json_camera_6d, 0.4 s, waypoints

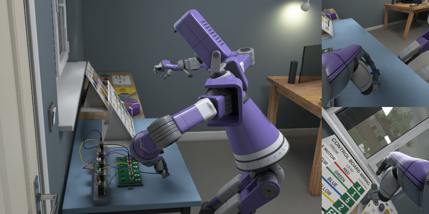R -21 -181 2108, -70 57 44, -71 -51 -48, 14, tips 17 27 106, 17 67 108, 7 43 74, -10 40 66. L 28 307 1632, 48 84 25, -7 32 -94, 4, tips 18 -33 106, 19 -60 108, 6 -44 65, -10 -41 58. Base. Camera 843, 3 -95 -32
{"right": {"position": [-0.021, -0.181, 2.108], "rotation": [0.045, 0.645, -0.763, -0.715, -0.513, -0.476], "gripper": 0.014, "thumb": [0.017, 0.027, 0.106], "index": [0.017, 0.067, 0.108], "middle": [0.007, 0.043, 0.074], "ring": [-0.010, 0.040, 0.066]}, "left": {"position": [0.028, 0.307, 1.632], "rotation": [0.874, -0.434, -0.217, -0.075, 0.321, -0.944], "gripper": 0.004, "thumb": [0.018, -0.033, 0.106], "index": [0.019, -0.060, 0.108], "middle": [0.006, -0.044, 0.065], "ring": [-0.010, -0.041, 0.058]}, "base": [0.000, 0.000, 0.000]}

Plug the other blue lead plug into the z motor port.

{"right": {"position": [-0.021, -0.181, 2.108], "rotation": [0.045, 0.645, -0.763, -0.715, -0.513, -0.475], "gripper": 0.014, "thumb": [0.017, 0.026, 0.107], "index": [0.017, 0.068, 0.107], "middle": [0.007, 0.043, 0.074], "ring": [-0.010, 0.041, 0.066]}, "left": {"position": [0.003, 0.274, 1.637], "rotation": [0.911, -0.381, -0.155, 0.048, 0.473, -0.880], "gripper": 0.000, "thumb": [0.019, -0.042, 0.102], "index": [0.020, -0.050, 0.103], "middle": [0.006, -0.045, 0.064], "ring": [-0.010, -0.043, 0.057]}, "base": [0.000, 0.000, 0.000]}
